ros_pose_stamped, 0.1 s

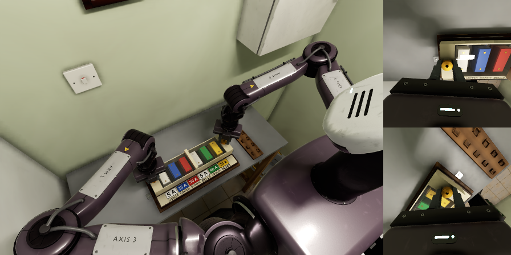R 406 -82 950, 0 0 -100, -72 -69 0, 27. L 405 274 950, 1 0 -100, -10 -100 0, 27. Base. Camera 83 298 1734, 48 -30 -82, -51 -86 2
right_pose: {position: {x: 0.4059, y: -0.0818, z: 0.9496}, orientation: {x: 0.919, y: -0.394, z: -0.001, w: 0.001}}
right_gripper: {position: 0.0270}
left_pose: {position: {x: 0.4054, y: 0.2739, z: 0.9502}, orientation: {x: -0.999, y: 0.050, z: -0.004, w: 0.000}}
left_gripper: {position: 0.0266}
base: {forward: 0.0000, left: 0.0000, turn_left: 0.000}

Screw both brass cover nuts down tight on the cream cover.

right_pose: {position: {x: 0.4062, y: -0.0829, z: 0.9502}, orientation: {x: 0.804, y: -0.594, z: 0.003, w: 0.001}}
right_gripper: {position: 0.0180}
left_pose: {position: {x: 0.4038, y: 0.2724, z: 0.9503}, orientation: {x: -0.960, y: 0.282, z: 0.000, w: 0.000}}
left_gripper: {position: 0.0174}
base: {forward: -0.0001, left: -0.0001, turn_left: 0.000}
